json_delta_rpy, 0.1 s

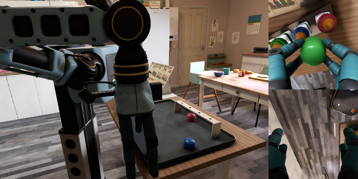R 291 -449 294, 0 0 -100, -34 94 0, 112, tips 19 -66 131, 19 66 131, -19 66 131, -19 -66 131. L 111 674 201, 1 -1 -100, 25 -97 1, 31, tips 20 23 130, 19 -24 131, -19 -24 130, -19 24 130. Base. Camera 348 -717 492, -19 94 -29, 98 18 -5

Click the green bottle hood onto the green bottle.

{"left": {"position": {"x": -12.9, "y": 21.7, "z": -0.5}, "rotation": {"roll": 0.0, "pitch": 0.0, "yaw": 3.8}, "grip": 0.14}}
